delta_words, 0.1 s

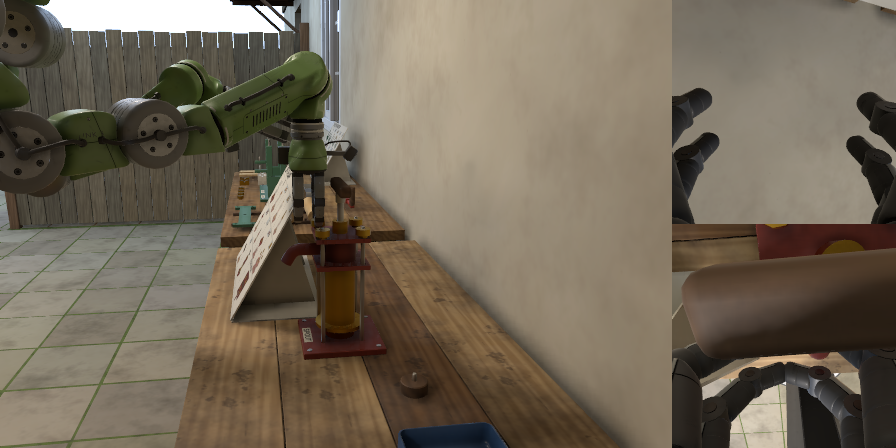R -52 252 999, -1 100 0, 11 0 -99, 18, tips 17 -16 145, 18 17 146, -18 5 140, -18 -4 140. L -85 113 1192, 80 41 43, -47 0 88, 102, tips 19 59 146, 18 -59 147, -18 -59 147, -18 58 147. Base. Camera 482, 0 25 97, 100 0 0

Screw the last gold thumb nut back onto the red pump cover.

R up 1 away 1 cw 4 close 15t501537477i500451464m500466474r500534475 L right 0 tipaway 0 open 1t500500500i500500500m500500500r500500500 B500500500
